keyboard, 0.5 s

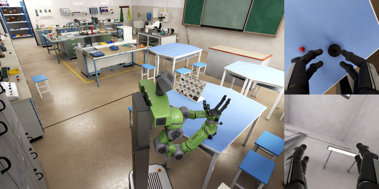R 465 540 822, -6 -99 -10, -96 9 -28, 126, tips 18 -74 147, 18 74 147, -18 74 147, -18 -74 147. L 706 1169 1191, -1 100 0, 0 0 -100, 47, tips 18 32 146, 18 -31 146, -18 -31 146, -18 31 147. Base. Camera 1233, 0 51 86, 100 0 0

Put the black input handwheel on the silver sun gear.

R> a1 L> d4 f2 s5
